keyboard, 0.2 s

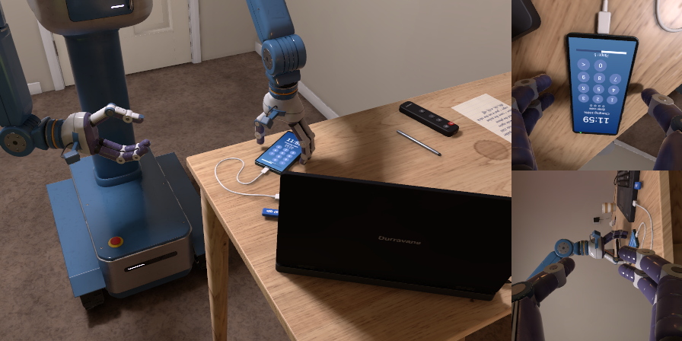R -219 579 816, 100 -4 0, 4 100 2, 50, tips 0 -34 145, 12 33 146, -12 33 146. L 80 676 909, 6 100 4, -83 2 55, 102, tips 0 61 145, 12 -58 146, -12 -58 146. Camera 705, 2 63 77, 100 -3 0

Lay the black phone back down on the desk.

L> a3 r22 w3 k2 l1 x1
